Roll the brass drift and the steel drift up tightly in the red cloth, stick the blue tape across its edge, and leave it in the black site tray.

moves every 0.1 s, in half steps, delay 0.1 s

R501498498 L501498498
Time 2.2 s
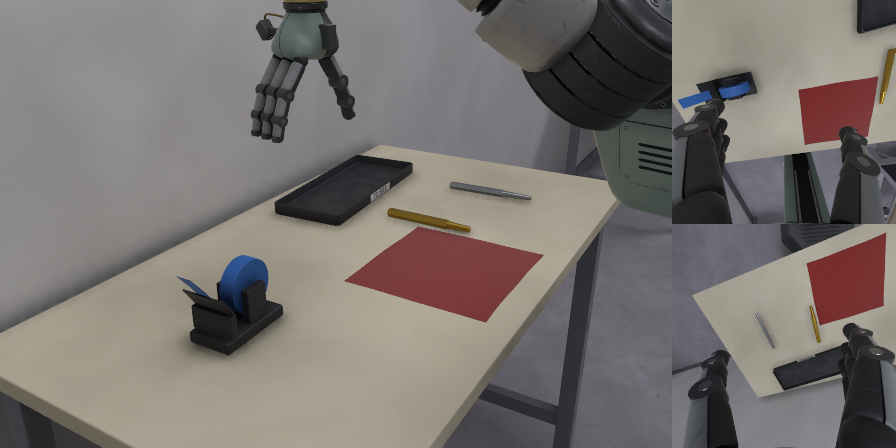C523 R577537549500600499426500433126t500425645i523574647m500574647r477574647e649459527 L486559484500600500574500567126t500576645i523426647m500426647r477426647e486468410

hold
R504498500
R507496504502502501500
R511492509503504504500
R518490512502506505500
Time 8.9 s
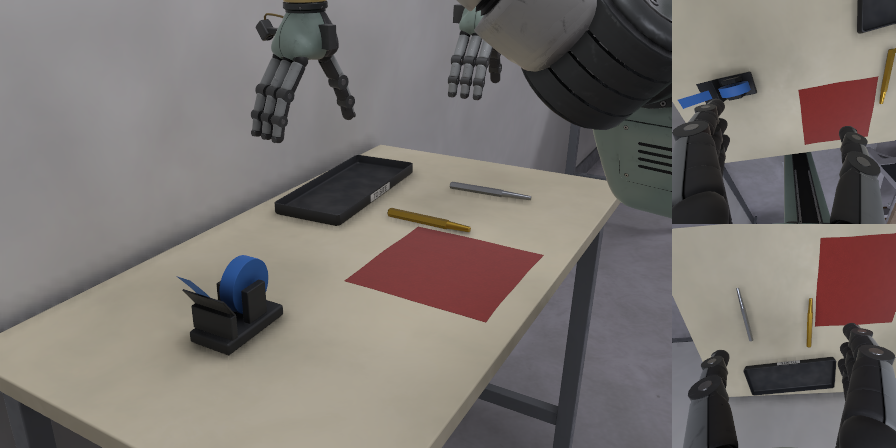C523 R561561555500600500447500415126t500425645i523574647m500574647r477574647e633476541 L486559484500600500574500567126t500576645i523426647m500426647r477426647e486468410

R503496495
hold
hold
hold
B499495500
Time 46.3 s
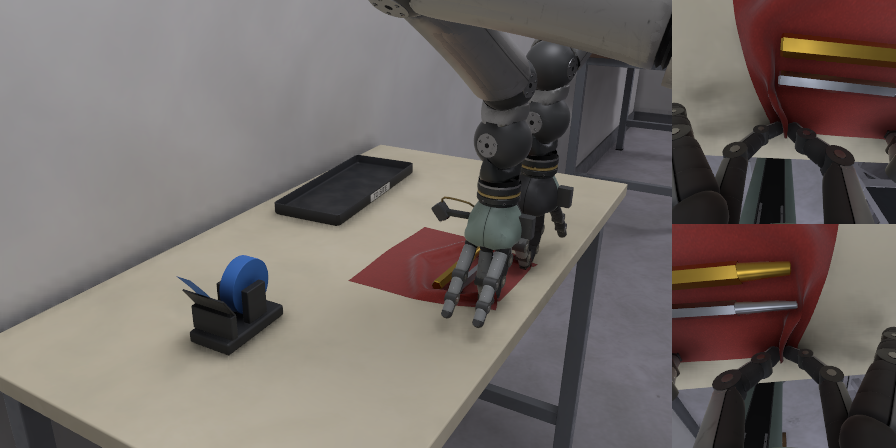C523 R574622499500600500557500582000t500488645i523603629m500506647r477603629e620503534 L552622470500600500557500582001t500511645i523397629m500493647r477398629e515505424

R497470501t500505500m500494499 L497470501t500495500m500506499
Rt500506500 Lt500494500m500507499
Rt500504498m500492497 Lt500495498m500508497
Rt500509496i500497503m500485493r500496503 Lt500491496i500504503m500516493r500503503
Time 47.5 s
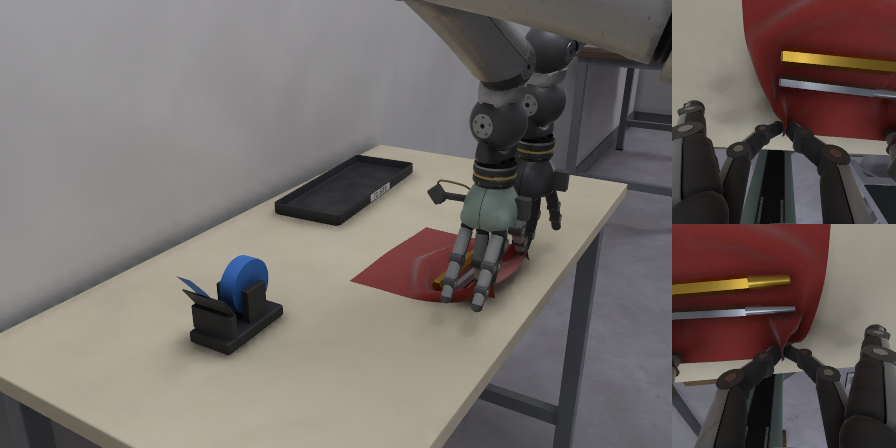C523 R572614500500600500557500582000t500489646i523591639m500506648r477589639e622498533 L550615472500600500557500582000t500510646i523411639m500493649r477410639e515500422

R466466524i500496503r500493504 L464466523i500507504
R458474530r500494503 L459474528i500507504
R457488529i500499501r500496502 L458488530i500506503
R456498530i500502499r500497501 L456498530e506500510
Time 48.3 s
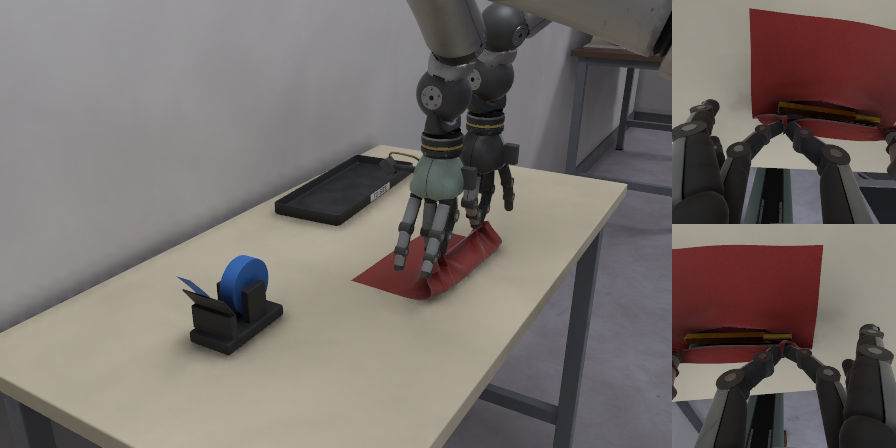C523 R554609512500600500557500582000t500489646i523588640m500506649r477578645e616497529 L532610484500600500557500582000t500510646i523421645m500493649r477415643e516497423

R485544510 L485544510
R495544504 L495544504
R500532500 L500530500502500501500
L503514499
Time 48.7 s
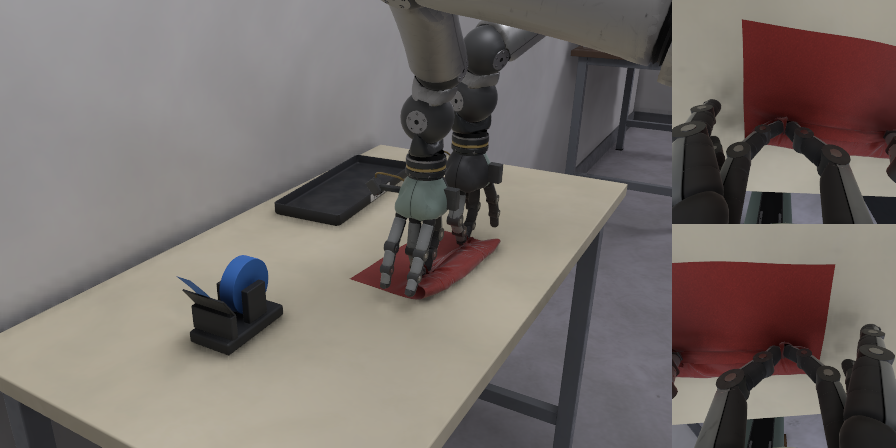C523 R550619515500600500557500582000t500489646i523589640m500506649r477578645e612504527 L528619487500600499557500582000t500510646i523423645m500493649r477415643e517504426

hold
R503498499
hold
hold
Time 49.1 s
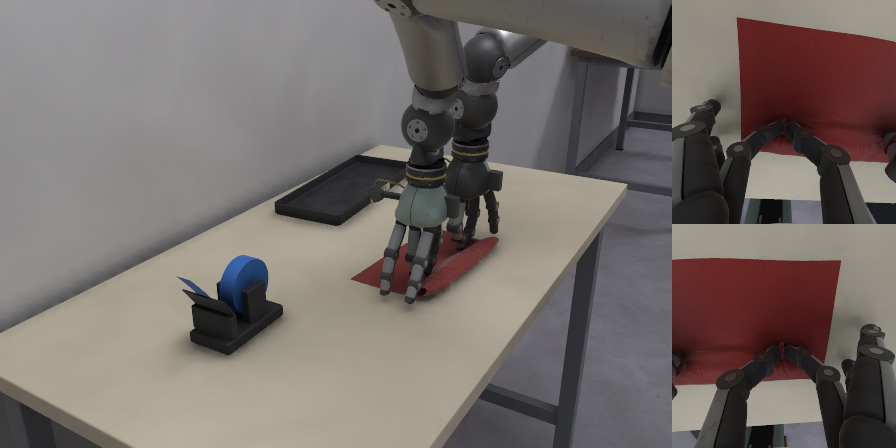C523 R550621515500600500557500582000t500489646i523589640m500506649r477578645e612506527 L528621487500600500557500582000t500510646i523423645m500493649r477415643e517505426

hold
hold
hold
R503498502 L500500496m500522489
R505498503t500507496i500504497m500488493r500507497 L499500493t500493496i500493497m500513493r500492495
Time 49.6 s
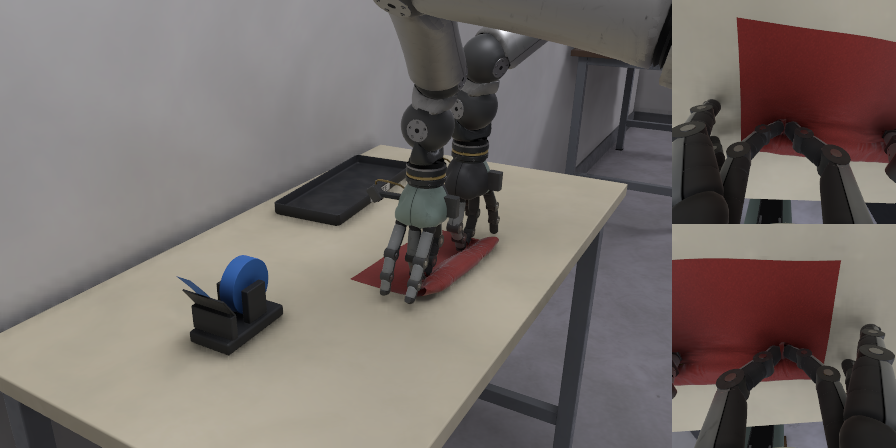C523 R550621515500600500557500582000t500489646i523589640m500506649r477578645e612506527 L528621487500600500557500582000t500510646i523423645m500493649r477415643e516505426

R506498506t500494498i500506495m500506497r500514492 L498500492t500507498i500483491m500495497r500486490
R506500506t500485499i500512491m500519498r500520487 L498500492t500516499i500481489m500482498r500488492
R506500506t500483499i500511491m500522499 L498498492t500518499i500485490m500479499r500488490
R505496503t500487500m500516501r500510493 L497494494t500517500i500491492m500484501
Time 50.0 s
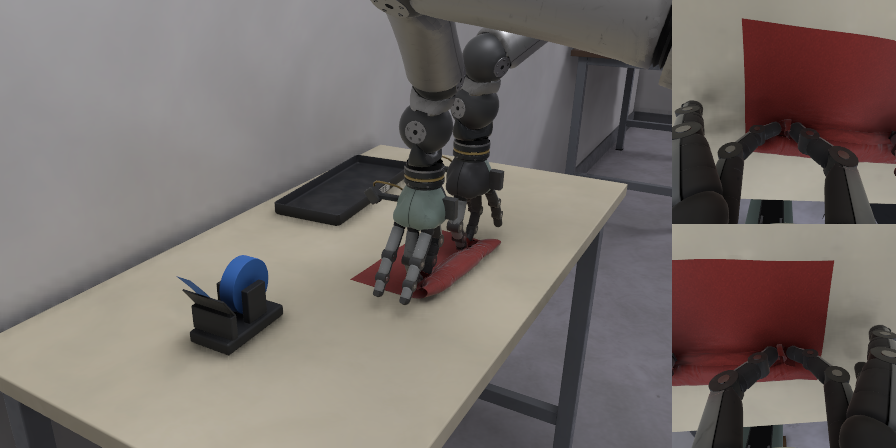C523 R551621516500600500557500582016t500481645i523597634m500515646r477593636e612506528 L527621485500600500557500582016t500518645i523405636m500484646r477404635e516505425

R500480504t500493500r500505496 L494482499t500510499i500494495m500493500
R491466509t500498500m500502500r500504497 L491466504t500503500
R476460519i500501499r500503498 L475460516t500499500
R463462530 L457464524t500497500m500504499
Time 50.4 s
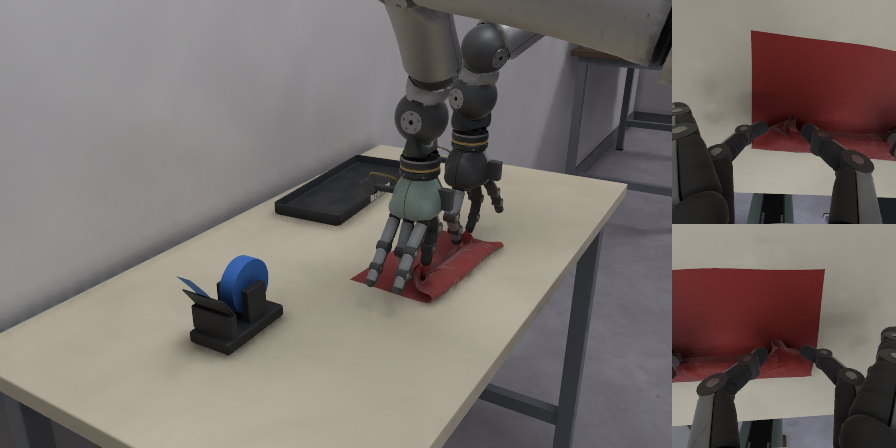C523 R550616518500600500557500582036t500472645i523602629m500526647r477601630e613503528 L525617486500600500557500582038t500530645i523399631m500474646r477398629e515503424

R450472541e467510473 L441474531t500494499i500501501m500511498r500504503
R443484549e461534471 L434482537t500500501i500499499m500501500r500499500e511518522
R452492544e462536470 L441488531t500501500m500496501e509524521
R464492535e466526470 L455492523i500499499m500494501
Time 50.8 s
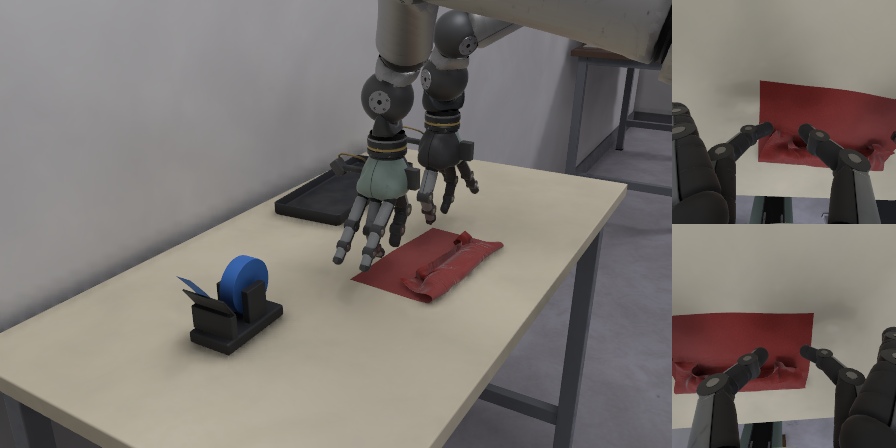C523 R539611528500600500557500582036t500472645i523603629m500526646r477603629e608505524 L512612493500600500557500582030t500527645i523398630m500479646r477399630e517502426

R481492517 L477492512t500501500
hold
Li500498498
hold
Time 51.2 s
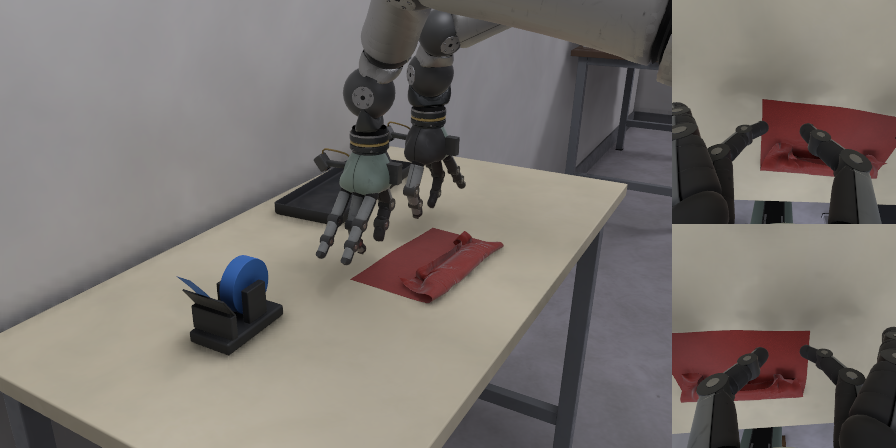C523 R535611531500600500557500582036t500472645i523603629m500526646r477602629e604507521 L508611495500600500557500582036t500528645i523399631m500474646r477397629e518504429

R503502499501500498500 L500502500
R504516500 L495518504
R506532501e492534498 L493532508e506540517
R507538504e496544500 L496538507e500546512
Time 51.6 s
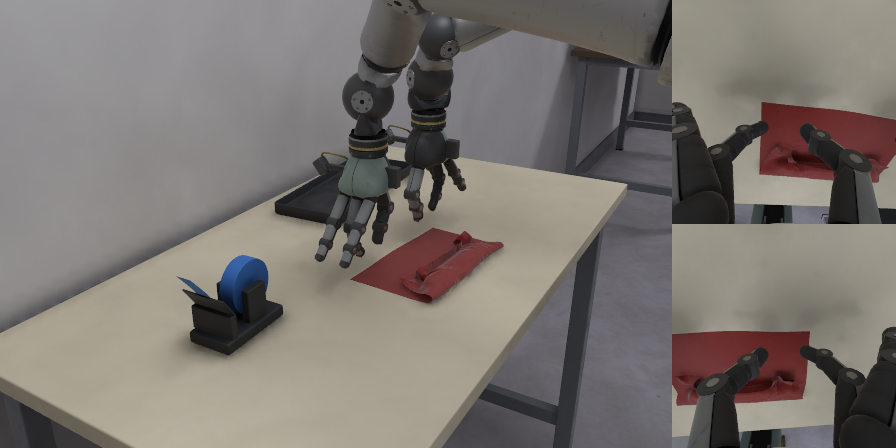C523 R535613531501600501557499582036t500472645i523603629m500526646r477602629e604508520 L507614496500600500557500582036t500528645i523399631m500474646r477397629e519505429

R505534503e493540496 L499534502e501538507
R503526499 L501526498
R504516497 L501516498
R504514497 L504514497
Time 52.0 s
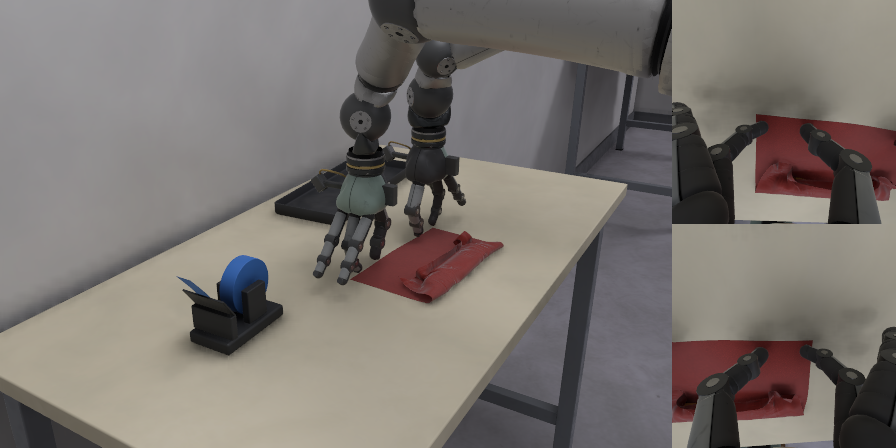C523 R536620532501600500557499582036t500472645i523603629m500526646r477602629e603515520 L506621497500600500557500582036t500528645i523399631m500474646r477397629e519512431

R504514497 L504514497
L501508498
hold
hold
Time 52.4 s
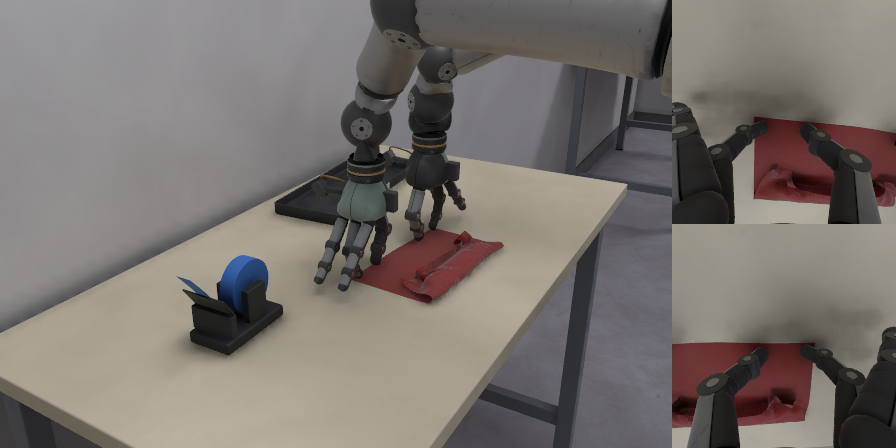C523 R536622532500600500557500582035t500473645i523603629m500526646r477602629e603517520 L506623497500600500557500582036t500528645i523399631m500474646r477397629e519514431

R501502498t500503500m500497500 L502502501t500497500i500498498m500503500
R500502496t500504500m500495500 L503502502t500496500m500504500
R500502496 L505502503t500496500
R500502496t500504500m500496500 L505502503t500496500m500504500
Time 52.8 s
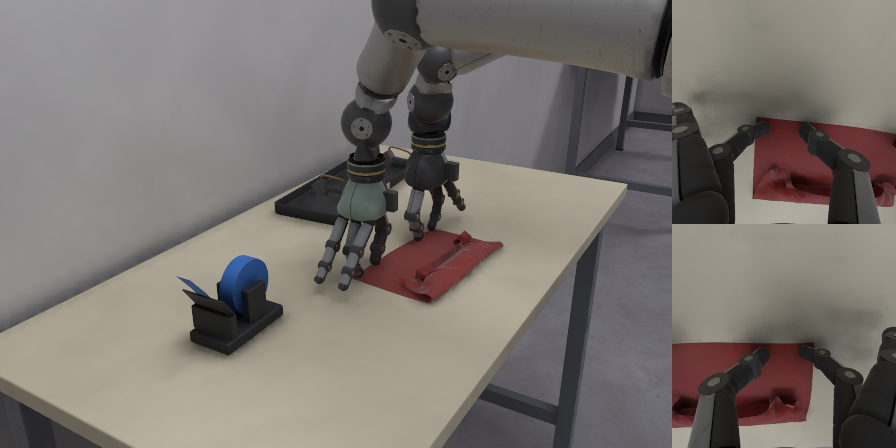C523 R535622531500600500557500582030t500475644i523603629m500523646r477602629e603517520 L507623497500600500557500582031t500526645i523399631m500477646r477397629e519514432

R500502496t500504500m500496500 L506502501t500496500m500504500
R501502494m500496500 L506502501t500496501
R501502494t500504500m500496500 L505502503t500496501m500503501
R500502496t500503501m500496500 Lt500496501m500503501
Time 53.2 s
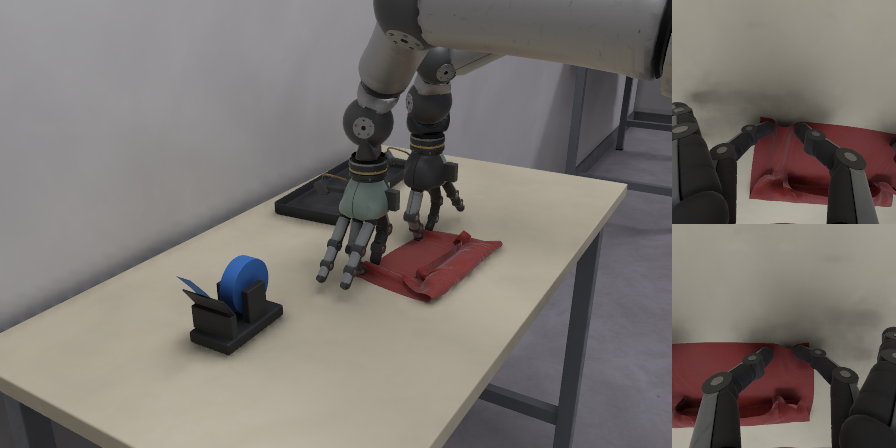C523 R535622530500600500557500582022t500479644i523603629m500519646r477602629e602517519 L507623498500600500557500582022t500521645i523400631m500481646r477397629e520515433

R500502496t500503501m500496500 L504502500t500496500m500504500
R500502496t500503501m500496501 L504504500t500495500m500505500
R500502496t500504500m500496500 L503504502t500495500m500505500
R500502496t500504500m500495500 L504502500t500495500m500505500
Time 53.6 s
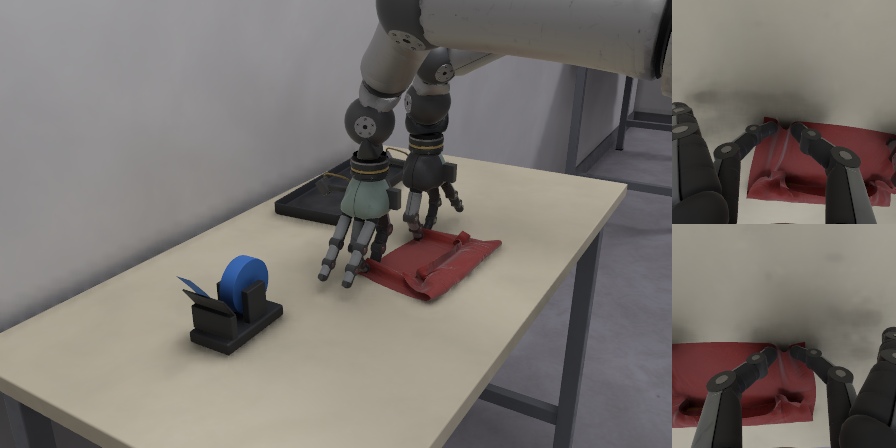C523 R534622529500600500557500582013t500483645i523603629m500514647r477602629e602517519 L508623499500600500557500582013t500516645i523400631m500485646r477397629e521515433

R499502493t500504500m500495500 L504502500t500495500m500505500
Rt500504500m500495500 L504504500t500495500m500505500
R500502496t500504501m500495500 L506504501t500495500m500505500
R501500494m500495500 L506500501t500495500m500505500
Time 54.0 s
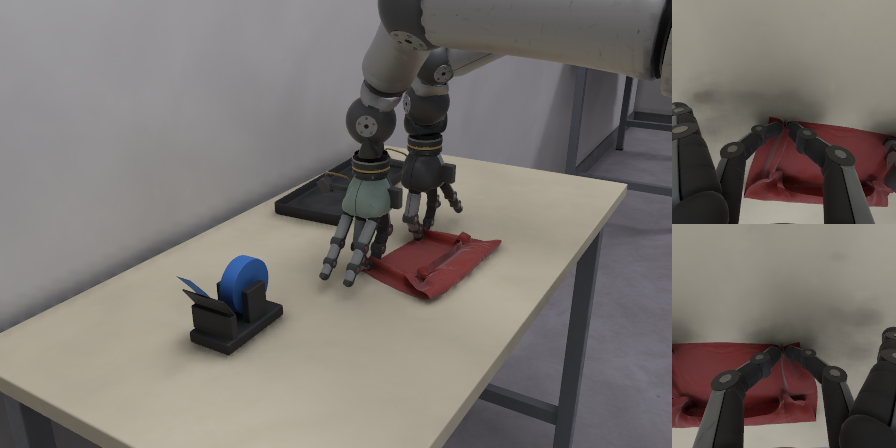C523 R533622529500600500557500582003t500487644i523603629m500508647r477602629e601517518 L509623500500600500557500582003t500512645i523400631m500491647r477397629e521515434

R506482494502500501500t500504500m500495500 L506482497503500504500t500495500m500505500
R508466493504500505500t500505500m500495500 L508466493503500506500t500495500m500506500
R507470495m500494499 L508468493t500494499m500507499
R506486497 Lt500495498i500498498m500507497
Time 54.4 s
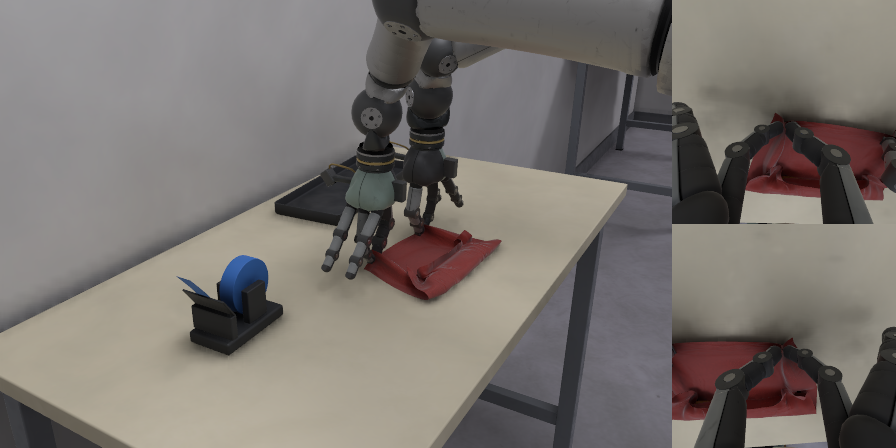C523 R534618528498600502557499582000t500489646i523603629m500507648r477602629e603514520 L510619500497600502557500582000t500510646i523400631m500493648r477397629e520512432

Rt500506497i500499501m500490495 Lt500490496i500500499m500514494r500504503
Rt500511495i500495504m500483492r500497503 Lt500486494i500503503m500520490r500506505
Rt500514493i500494505m500479489r500493506 Lt500486493i500506505m500521489r500506505
Ri500494505r500492506 Lt500486493i500506505r500506505
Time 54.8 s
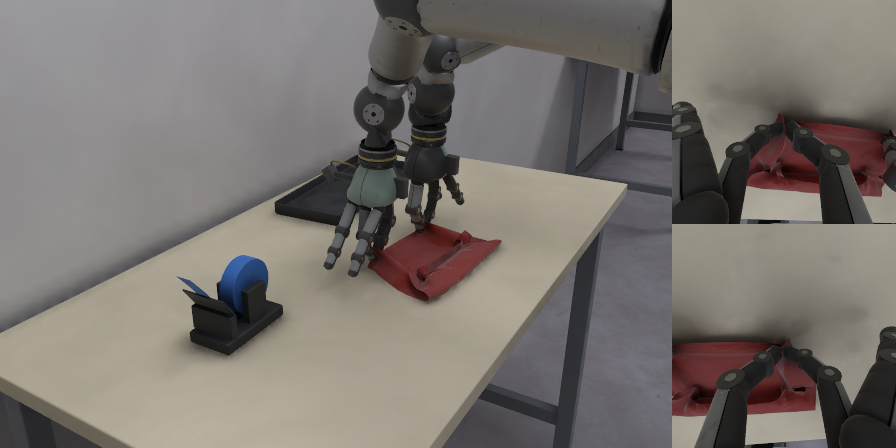C523 R534617528498600502557499582000t500489646i523600631m500506648r477601631e604513521 L510618500497600502557500582000t500509646i523403634m500493648r477401632e520511432

Rt500514494i500494505r500493506 Li500506505r500506505
R507484495503500504500i500494505r500494505 L507482495503500504500i500505503r500507505
R515460490505500507500i500493505r500493504 L516456488507500508500r500507504
R525442484508500511500i500493504r500495503 L527440481508500511500i500501501r500507504
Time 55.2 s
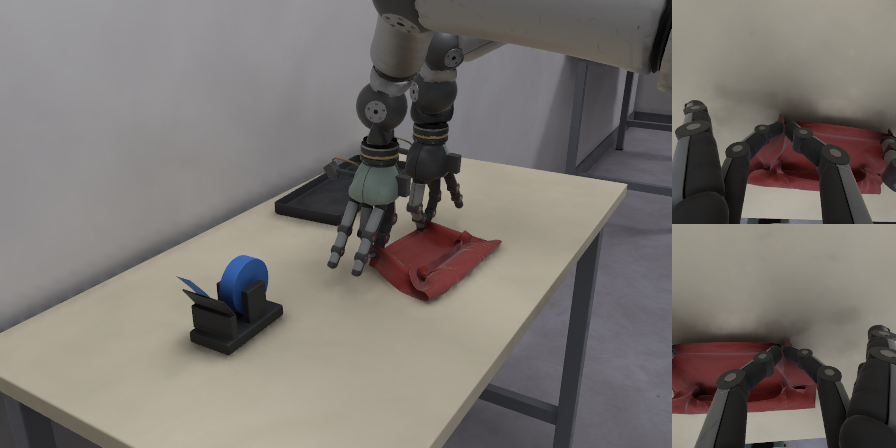C523 R535615527497600503557499582000t500489646i523593637m500506648r477593637e605512522 L511616499496600503557500582000t500509646i523411640m500493648r477409638e519510431

R535440478508500514500i500494504 L536438472508500511500r500507504
R540448474507500513500i500493504 L543446469508500511500r500507504
R544458470508500511500i500493504 L546454466507500513500r500507504
R548468467509500512500i500496502 L550466464507500513500
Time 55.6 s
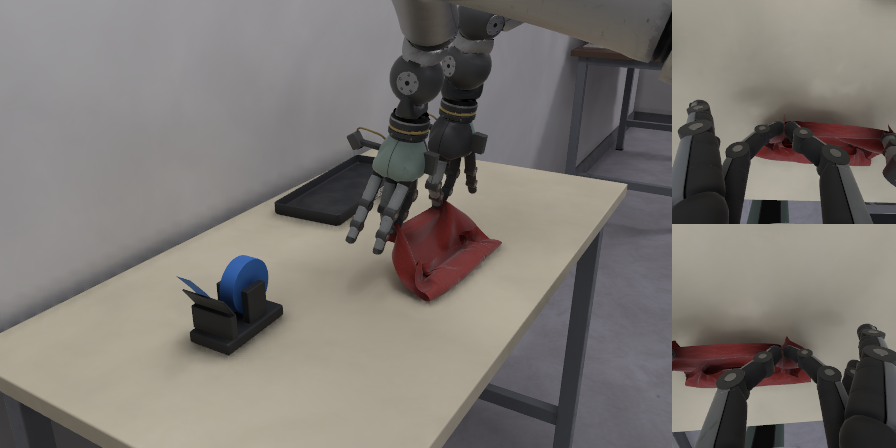C523 R542603522487599509557500582000t500489646i523585642m500506648r477584643e616502530 L518603494487599509557500582000t500509646i523412641m500493648r477417643e515500423

R552476465508500514500i500497501 L555476459509500512500r500503501
R553486463508500511500i500498501 L558484457509500512500
R555494462509500512500i500497501 L561496456508500514500r500502500e507484504
R555506462508500514500i500497501 L560508458508500514500
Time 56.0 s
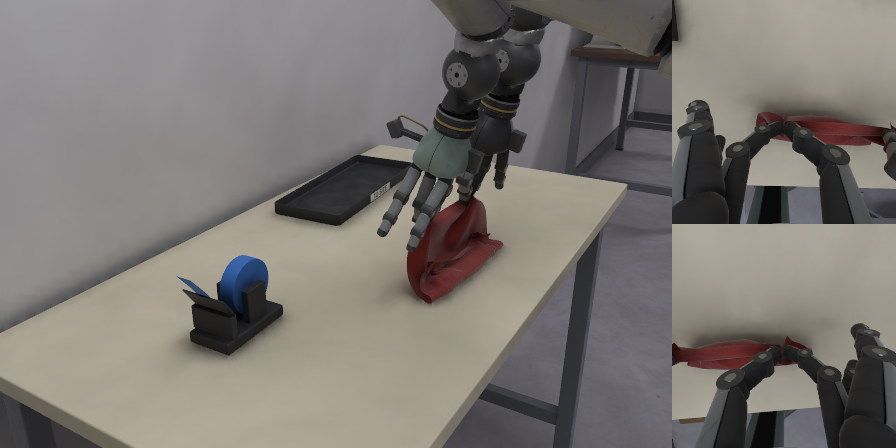C523 R553599515478596516557499582000t500489646i523581644m500506648r477584643e625497535 L530598486477596516557499582000t500509646i523412641m500493648r477422645e514495418

R555518462508500514500 L559520460507500513500
R549530465509500512500 L553532463507500513500
R544538470511500513500 L547542464508500514500
R538548473510500515500 L540552470510500515500
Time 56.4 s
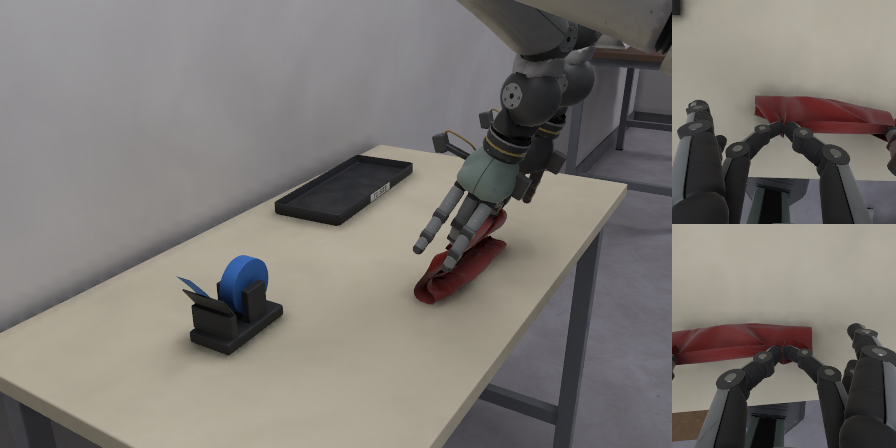C523 R564604507468592523557499582000t500489646i523578645m500506648r477584643e629498538 L542603478468592522557500582000t500509646i523412641m500493648r477423645e517495423

R531554478510500515500e479542497 L532560475509500517500
R521554487508500511500e476542494 L523560483507500513500
R511550492 L512554491
R505534496502500501500 L503538495502500501500
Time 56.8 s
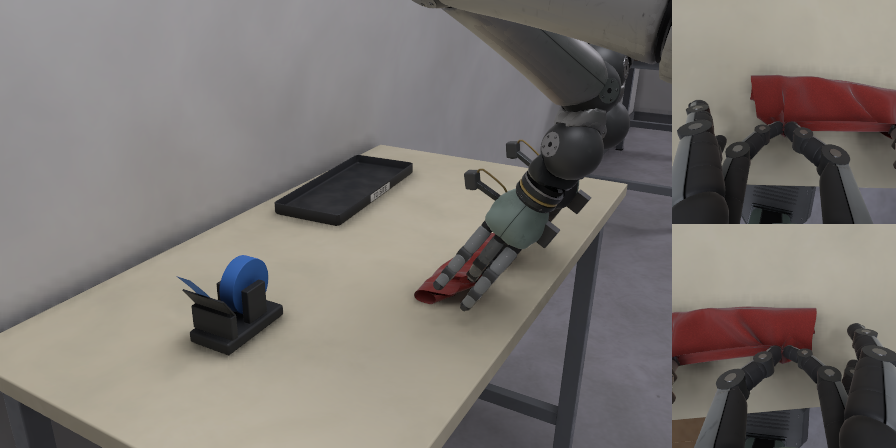C523 R569615504460587528557500582000t500489646i523578645m500506648r477584643e624507537 L548616474459587528557500582000t500509646i523412641m500493648r477423645e525504436

R502514497502500501500
R501502498 L502502497
hold
hold
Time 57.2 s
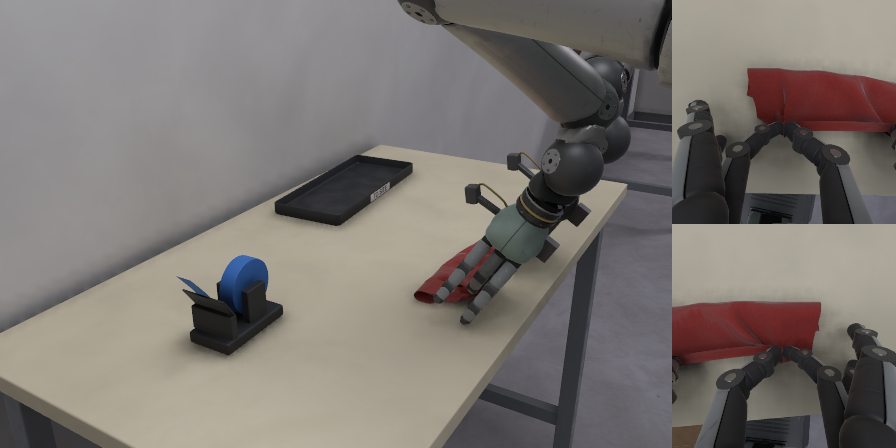C523 R569619503459587529557500582000t500489646i523578645m500506648r477584643e623511537 L548620473459587529557500582000t500509646i523412641m500493648r477423645e525509438

hold
hold
R502498501t500511495i500502499m500483491r500506496 L498498495t500489495i500498498m500517491r500497499
R505498503t500500498i500512494m500497496r500507496 L497498494t500501498i500496497m500503496r500490495
R507498504t500488499i500518490m500514499r500513491 L496498491t500514499i500488491m500487498r500482490
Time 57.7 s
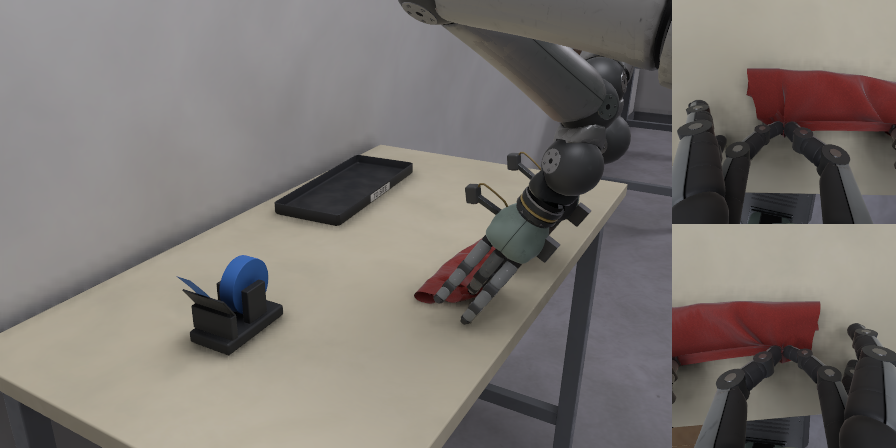C523 R569619504459587529557500582000t500489646i523578645m500506648r477584643e623511537 L548620473459587528557500582000t500509646i523412641m500493648r477422645e525509437

R506498506t500484499i500516490m500520499r500517487 L496500491t500518499m500481499
R504498505t500484499i500513491m500520500 L497500494t500517499m500480500r500487491
R504494505t500491500i500509492m500511500r500506495 L498496492t500510500m500489501r500490492
R509480509500502500500r500503497 L493478487500498500500t500504500i500496496m500496500
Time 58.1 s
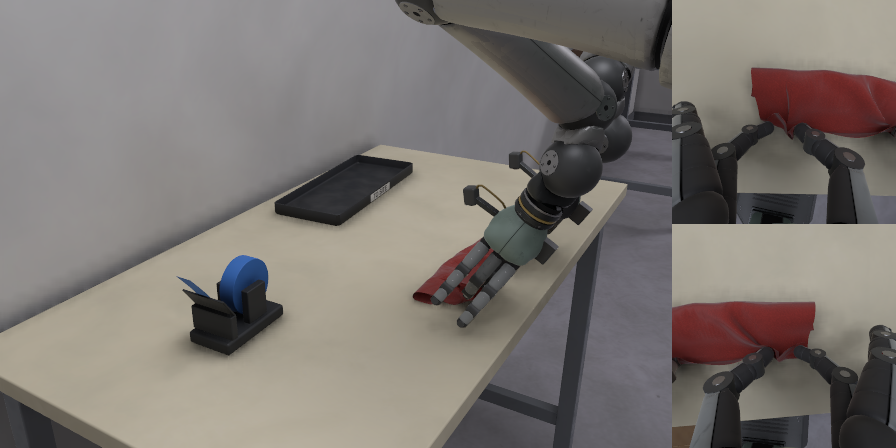C523 R570619505459587529557500582028t500476645i523596634m500522646r477600632e625510538 L547620472459587528557500582028t500524645i523402633m500478646r477405635e524509436

R510464515499506497500 L489462483499494497500i500496497
R508462518491520491500 L484462484494480490500e478462465
R504468521483536481500i500501500 L478468486488464480500
R499480522478546478500 L475480491488454473500
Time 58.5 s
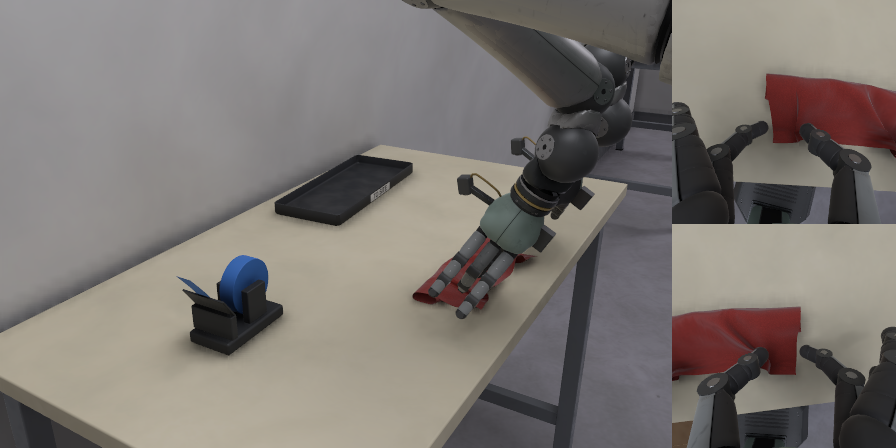C523 R572613508464589529563500578036t500473645i523602629m500526646r477602629e628505539 L544614469460589524551500586036t500528645i523399631m500474646r477398629e521503432

R496488523476548477500 L475488495490452469500
R497492521474550481500 L477492496492450468500
R496494519472552484500 L479494497495448468500
R496496516475552488500e504508505 L482494499498448471500
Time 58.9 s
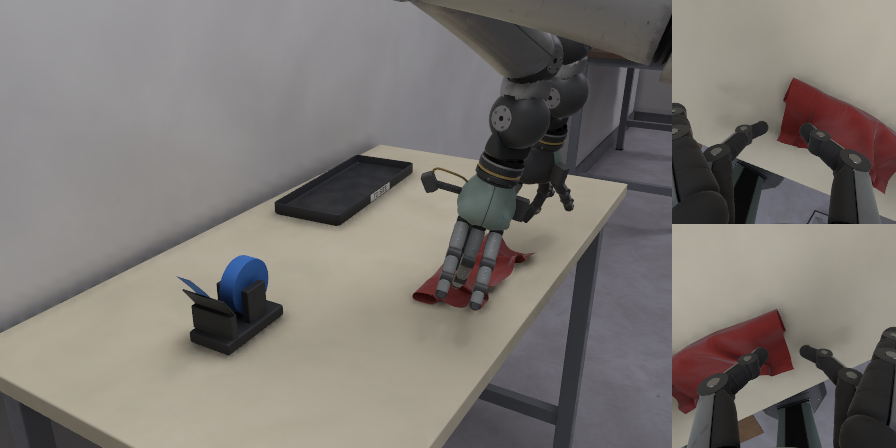C523 R572610513488597521586500551036t500473645i523603629m500526646r477602629e629503539 L539611467476597505517500598036t500528645i523397629m500474646r477398629e514501420

R494496515477556492500e503512504 L481494501500444475500
R491496511480558496500e504516505 L484494505502442480500
R489496508485558498500 L486496508504442484500
R486494504490558501500 L489496512505442491500
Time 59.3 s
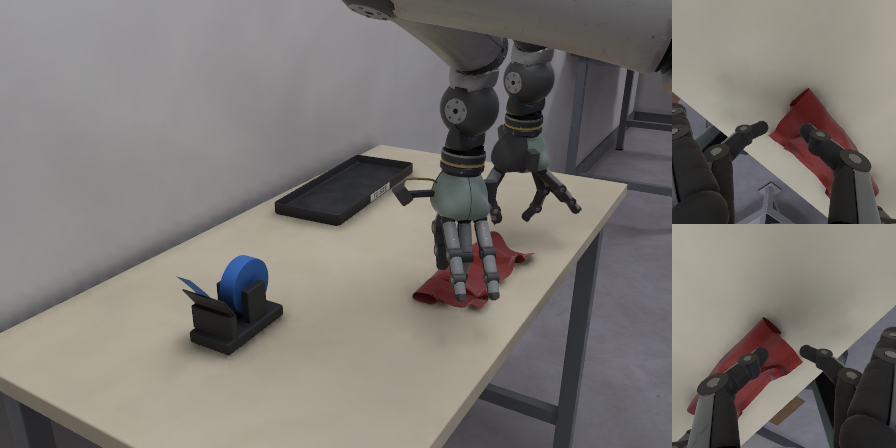C523 R570609516500600505599499511036t500473645i523603629m500526646r477603629e630506540 L535610468495600498476500597036t500528645i523397629m500474646r477398629e508505411

R485496498495558502500 L492494514503442495500
R484496496497560501500e484502491 L493494517501440498500e501508507
R482496495499556502500e479488488 L495496518500444500500e505504512
R484494496502548501500 L496496516502452501500e506506515
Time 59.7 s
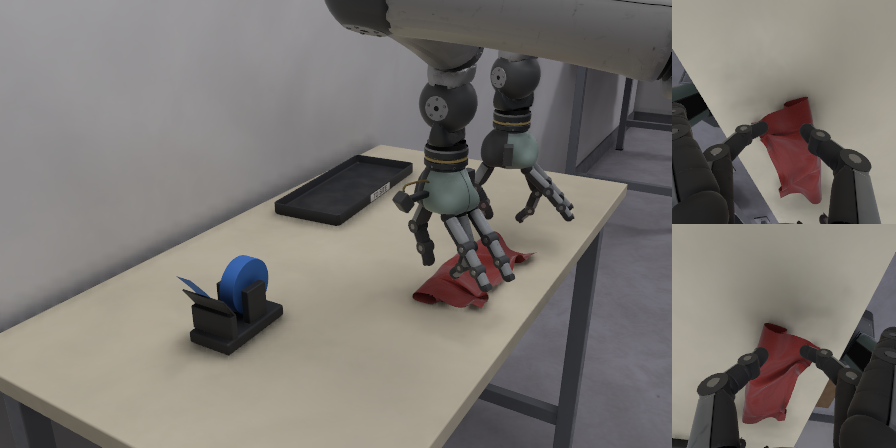C523 R567609516501600499595499468036t500473645i523603629m500526646r477603629e630508540 L533610471500600499436501577036t500528645i523397629m500474646r477398629e507508409

R490496497500536500500 L497496510500464500500e505500512
R495498497500520500500 L497498505499480502500e504492509
hold
hold
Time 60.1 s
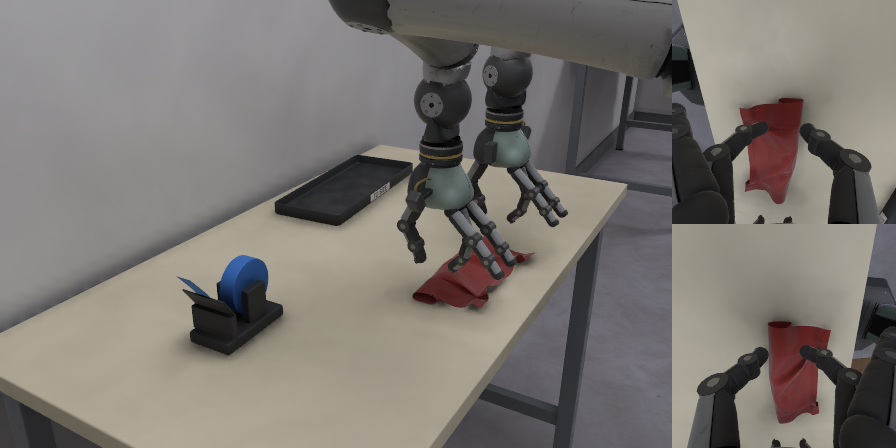C523 R564608516501600499582499443036t500473645i523603629m500526646r477603629e627507539 L531609474500600499418500557036t500528645i523397629m500474646r477398629e508507411

L504498497500500500500
hold
R501500498 L503502499
R506514494 L506514501
R508532490 L509530500
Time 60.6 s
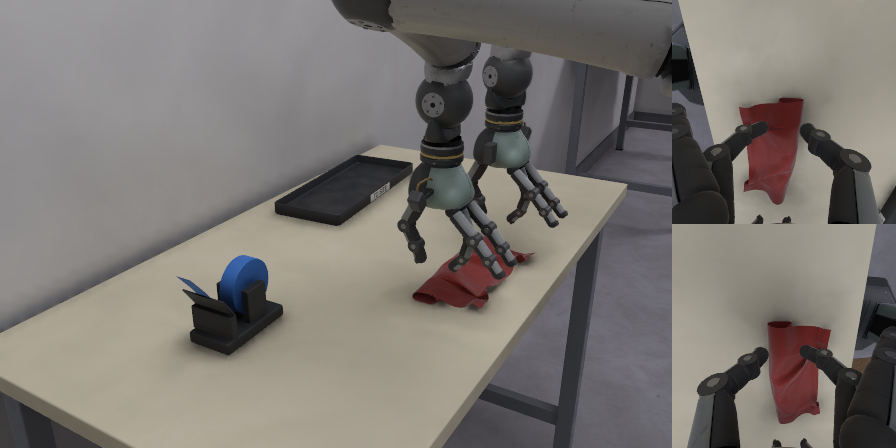C523 R564608516501600500582499443036t500473645i523603629m500526646r477603629e627507539 L532610474500600499418500557036t500528645i523397629m500474646r477398629e508507412

R509542489502502501500 L511540501503502499500
R508542490 L511542501
R507534492 L507534499
R503526495 L504526500
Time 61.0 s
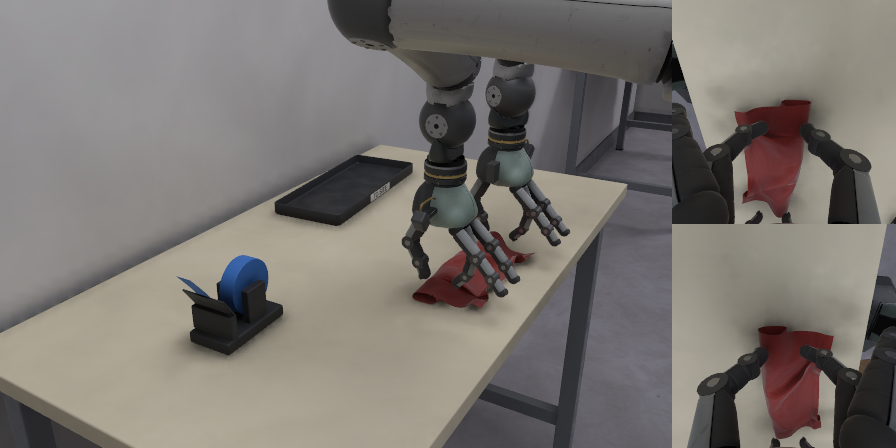C523 R565616514500600500582500442036t500473645i523603629m500526646r477603629e626512539 L534618474500600500418500557036t500528645i523397629m500474646r477398629e508512413

R501520498 L503518499
R503516499 L501516498
R503508499 L501508498
R501502498 L501502498
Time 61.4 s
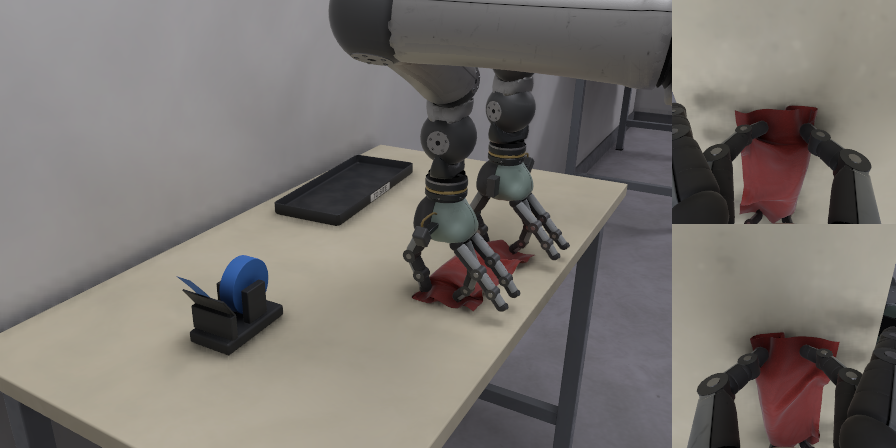C523 R565622514500600500582500442036t500472645i523603629m500526646r477603629e625515539 L534623474500600500418500557036t500528645i523397629m500474646r477398629e508515414

hold
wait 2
R500502500t500502500m500499501 L500502500t500499500m500501500
R497502501t500505500m500496500 L497502501t500495500m500504500
R496502503t500505500m500495500 L496502503
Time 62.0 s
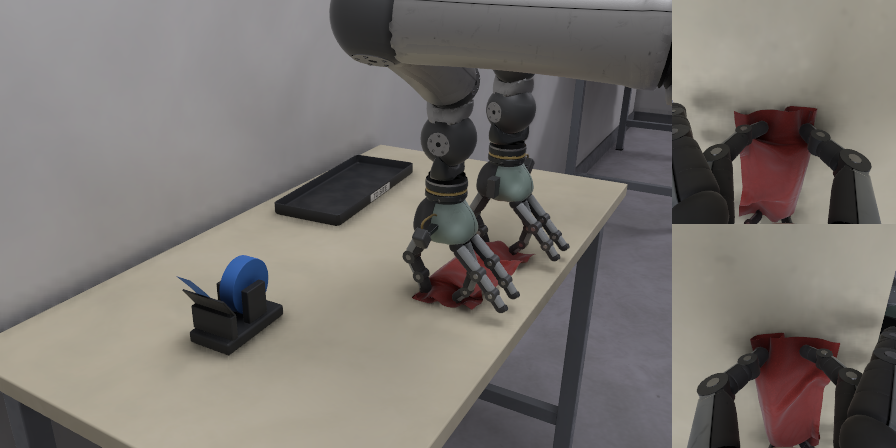C523 R565622514500600500582500442035t500473645i523603629m500526646r477603629e625516539 L534623474500600501418500557035t500527645i523397629m500474646r477398629e508516414

R496502503t500505500m500495500 L496502503t500496500m500504500
R499502502t500505500m500496500 L497502501t500496500m500504500
R499502502t500505500m500496500 L497502501t500496500m500504500
R499502502t500505500m500496500 Lm500504500
